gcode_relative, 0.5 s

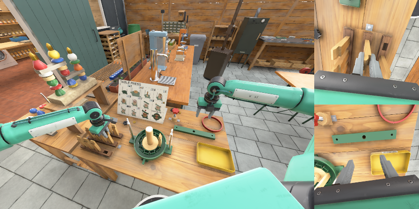R 482 -390 222, 0 0 -100, -41 -91 0, 60. L 549 195 131, 0 0 -100, -87 50 0, 13. Base. Camera 137 -20 693, 72 -17 -67, -23 -97 0

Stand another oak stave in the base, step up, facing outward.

T2 G91 G1 X-42.9 Y-48.6 Z23.7 A0.1 B0.0 C14.4 S6.6
